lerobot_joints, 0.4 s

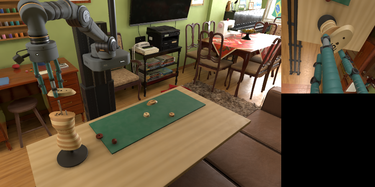R joints 12 44 43 47 -35 109 122, 474 -409 1168, 1 0 -100, 53 85 0, 60. Torso joints 865. Base. Camera 1224 -502 1526, -71 51 -49, 58 81 -1
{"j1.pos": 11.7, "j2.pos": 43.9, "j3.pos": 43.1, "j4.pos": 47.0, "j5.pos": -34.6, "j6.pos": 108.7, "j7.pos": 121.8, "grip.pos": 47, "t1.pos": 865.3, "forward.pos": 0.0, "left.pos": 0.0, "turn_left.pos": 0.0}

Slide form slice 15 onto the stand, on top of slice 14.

{"j1.pos": 12.7, "j2.pos": 43.8, "j3.pos": 46.9, "j4.pos": 43.3, "j5.pos": -34.0, "j6.pos": 107.7, "j7.pos": 129.8, "grip.pos": 41, "t1.pos": 865.4, "forward.pos": 0.0, "left.pos": -0.2, "turn_left.pos": 0.0}
